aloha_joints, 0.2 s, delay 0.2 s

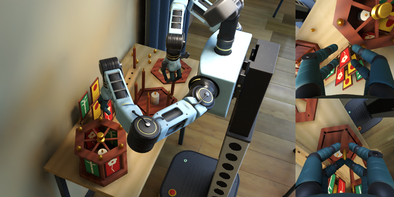R joints 106 27 -97 135 -80 81 142, 265 -38 187, 1 -1 -100, -81 59 -1, 10, tips 19 -13 130, 19 13 131, -19 6 128, -19 -6 128. L joints 117 70 -105 119 -77 95 92, 404 280 245, 0 0 -100, 72 69 0, 27, tips 18 22 131, 19 -22 131, -19 -22 131, -19 22 131. Torso joints 696. Base. Camera -65 1085 1285, 25 -64 -73, -92 -39 2
[2.045, 1.224, -1.828, 2.072, -1.342, 1.662, 1.602, 0.25, 0.018, 0.022, 0.131, 0.019, -0.022, 0.131, -0.019, -0.022, 0.131, -0.019, 0.022, 0.131, 1.850, 0.468, -1.686, 2.352, -1.390, 1.415, 2.484, 0.09, 0.019, -0.013, 0.130, 0.019, 0.013, 0.131, -0.019, 0.006, 0.128, -0.019, -0.006, 0.128, 0.696, 0.000, 0.000, 0.000]

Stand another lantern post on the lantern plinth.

[2.045, 1.225, -1.828, 2.073, -1.342, 1.662, 1.602, 0.25, 0.019, 0.022, 0.131, 0.019, -0.022, 0.131, -0.019, -0.022, 0.131, -0.019, 0.022, 0.131, 1.835, 0.459, -1.701, 2.365, -1.412, 1.396, 2.508, 0.00, 0.019, -0.003, 0.127, 0.019, -0.003, 0.124, -0.019, -0.002, 0.124, -0.019, 0.001, 0.125, 0.696, 0.000, 0.000, 0.000]
